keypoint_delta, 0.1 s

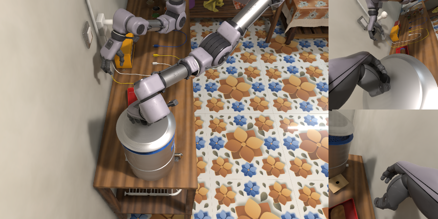R -257 853 849, 0 100 0, -71 0 -70, 52, tips 15 13 124, 24 80 125, 5 80 125, -11 40 66, -27 38 59. L -102 823 540, 0 100 0, 61 0 -80, 25, tips 15 -26 124, 22 -65 125, 5 -67 125, -12 -59 122, -31 -60 109. Base. Camera 1923, -3 81 58, 100 4 0

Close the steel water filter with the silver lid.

R500500500t500500500i500500500m500500500r500500500l500500500 L499508503491500512509500488t503475492i500513496m499514494r500500500l500500500 B500500500
